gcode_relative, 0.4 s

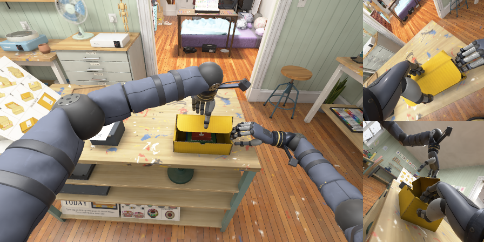R 595 -231 69, 21 79 -58, 14 57 81, 25, tips 15 27 124, 21 67 126, 4 67 125, -13 68 122, -28 69 109. L 607 -99 177, -15 1 -99, -99 8 15, 69, tips 15 -9 126, 21 -92 126, 4 -92 125, -12 -98 122, -28 -93 108. Base. Head -1 42. Camera 132 -1 593, 75 -1 -67, -2 -100 0

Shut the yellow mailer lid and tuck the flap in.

T1 G91 G1 X0.0 Y0.0 Z0.0 A0.0 B0.0 C0.0 S10.1
T2 G91 G1 X1.3 Y0.2 Z-10.3 A-1.4 B-15.5 C0.6 S65.1
T2 M100 (thumb) 0.1 2.7 -1.0
T2 M100 (index) 0.1 0.0 -1.1
T2 M100 (middle) 0.0 1.2 0.0
T2 M100 (ring) 0.0 1.2 0.0
T2 M100 (little) 0.0 3.2 0.9
